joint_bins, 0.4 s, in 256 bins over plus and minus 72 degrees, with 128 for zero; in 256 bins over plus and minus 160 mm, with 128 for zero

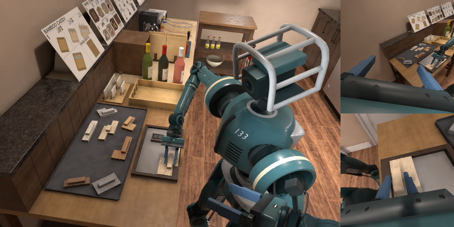R joints -22 82 -28 131 -98 20 -45, 264 -201 47, 25 66 -71, 94 -35 1, 34. L joints 33 47 49 133 -65 100 -18, 288 292 496, 63 -74 -24, -75 -50 -43, 110. Torso joints 481. Base. Camera 521 579 982, -23 -76 -61, -97 23 8

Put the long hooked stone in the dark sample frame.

127 135 130 132 129 125 132 78 128 128 128 128 128 128 128 255 128 128 128 128
